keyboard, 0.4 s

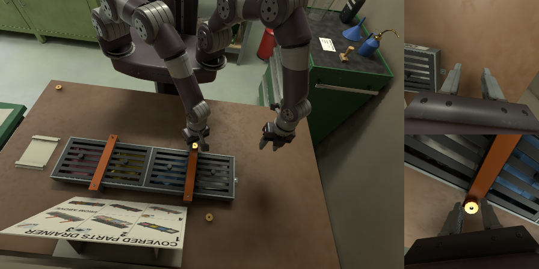R 29 738 407, 0 100 0, -85 0 -52, 37. L 310 666 376, 0 100 0, 100 0 -9, 42. Base. Camera 812, 7 85 53, 100 -8 0

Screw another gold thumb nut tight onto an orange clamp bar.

R> x21
